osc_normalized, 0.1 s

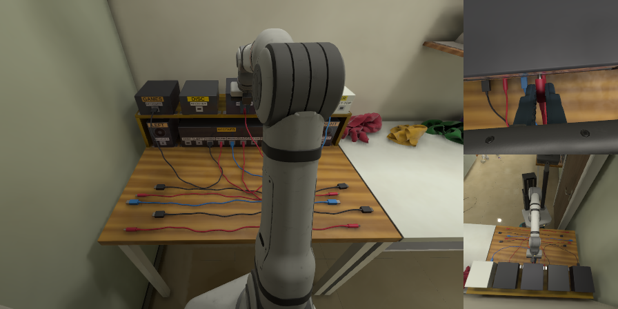R 632 -181 994, 35 -13 -93, -35 -94 0, 11. Base. Head -21 41. Camera 2 120 1359, 70 -27 -66, -36 -93 0

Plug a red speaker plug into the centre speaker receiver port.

[0.020, -0.012, 0.001, 0.000, 0.000, 0.000, 1.00, 0.000, 0.000, 0.000, 0.000, 0.000]
